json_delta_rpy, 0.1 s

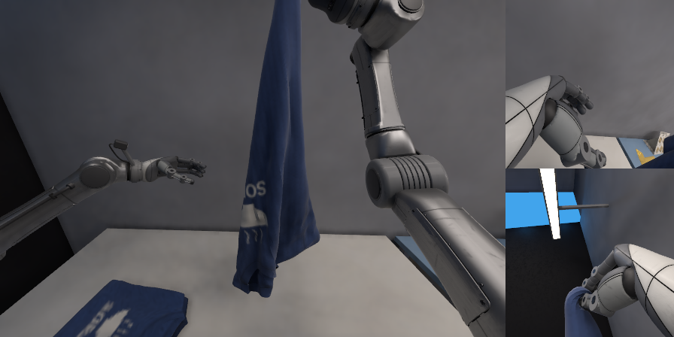R 569 -62 900, -38 91 -17, 61 39 69, 0, tips 17 39 135, 25 54 136, 9 57 138, -11 52 132. L 659 178 483, -9 -95 -29, -100 9 -1, 72, tips 11 -6 134, 25 -94 135, 6 -94 135, -11 -94 131. Base. Head 0 20. Camera 151 1 686, 94 0 -35, 0 -100 0

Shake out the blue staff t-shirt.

{"right": {"position": {"x": -0.6, "y": 0.2, "z": 0.2}}, "left": {"position": {"x": 4.8, "y": -11.5, "z": 3.2}, "rotation": {"roll": -0.5, "pitch": 0.3, "yaw": -2.5}, "grip": 0.60, "thumb": {"thumb_x": -0.8, "thumb_y": -9.4, "thumb_z": 0.0}, "index": {"index_x": 0.0, "index_y": 5.4, "index_z": 0.0}, "middle": {"middle_x": 0.0, "middle_y": 2.5, "middle_z": 0.0}}}
